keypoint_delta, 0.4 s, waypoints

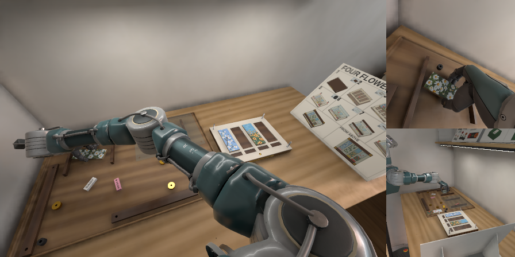R -437 537 371, 0 100 0, 1 0 100, 44, tips 15 16 124, 24 75 125, 7 75 125, -10 40 63, -21 40 57. Base. Head -38 46. Camera 560, 0 72 69, 100 0 0

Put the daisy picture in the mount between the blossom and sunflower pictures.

R524444503499499514499499485t501511498i499493499m499493498r500500495l500501497 B500499500
